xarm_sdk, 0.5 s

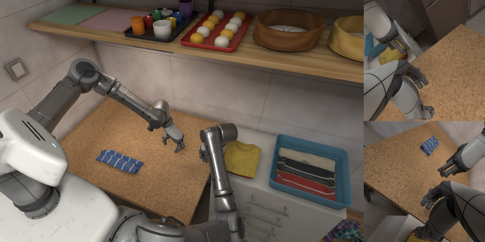R 611 -199 923, 13 -27 -95, 4 96 -27, 50, tips 13 18 134, 26 84 135, 7 84 135, -11 43 71. L 613 28 923, 2 32 -95, -1 95 32, 50, tips 13 -17 134, 26 -84 135, 7 -84 135, -11 -44 71. Base. Camera -10 -368 1806, 64 33 -69, 41 -91 -5
right.set_servo_cartesian([611.4, -198.8, 922.8, -164.4, 7.7, 179.5])
right.set_gripper_position(411)
right.move_thumb(13.1, 17.7, 134.4)
right.move_index(25.7, 83.9, 135.2)
right.move_middle(6.8, 84.1, 135.2)
right.move_ring(-11.1, 43.0, 71.5)
left.set_servo_cartesian([613.2, 27.8, 922.7, 161.5, 0.9, -180.0])
left.set_gripper_position(414)
left.move_thumb(13.1, -17.4, 133.8)
left.move_index(26.0, -83.9, 135.3)
left.move_middle(6.7, -84.1, 135.3)
left.move_ring(-10.6, -43.7, 71.4)
base.move(0.0, 0.0, 0.0)

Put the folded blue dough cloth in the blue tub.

right.set_servo_cartesian([577.1, -96.3, 920.9, -168.6, 5.7, 179.6])
right.set_gripper_position(412)
right.move_thumb(13.6, 17.4, 134.4)
right.move_ring(-11.1, 43.2, 70.9)
left.set_servo_cartesian([578.9, 129.7, 921.1, 163.6, -0.6, -180.0])
left.set_gripper_position(411)
left.move_thumb(13.5, -17.8, 133.8)
left.move_index(26.0, -84.0, 135.3)
left.move_middle(6.7, -83.8, 135.2)
left.move_ring(-10.6, -43.7, 71.5)
base.move(0.0, 0.1, 0.0)
